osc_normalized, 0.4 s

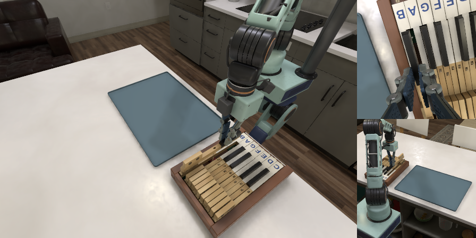R 470 234 123, -1 0 -100, -5 100 0, 10. Base. Camera 770 459 562, -35 -60 -72, -86 51 -1

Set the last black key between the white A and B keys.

[-0.001, 0.023, -0.023, 0.000, 0.000, 0.000, 1.00, 0.000, 0.000, 0.000]
